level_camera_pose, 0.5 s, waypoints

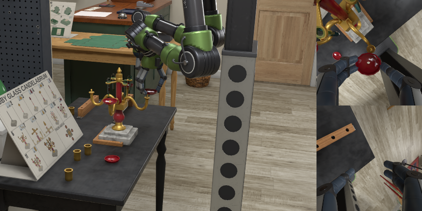R -31 530 2132, 30 88 37, 51 -47 71, 65, tips 0 -42 146, 12 40 146, -12 40 147. L -11 523 1750, -3 100 1, 85 2 52, 47, tips 0 32 145, 12 -32 146, -12 -32 146. Base. Camera 1491, 1 32 95, 100 -3 0
R492633783530588537551453571065t500500500i500500500m500500500 L497631688497600501585502552047t500500500i500500500m500500500 B500500500

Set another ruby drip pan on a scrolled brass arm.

R492632783530588537551453571065t500499500 L495633694494600501585504552032t500491498i500508499m500508499
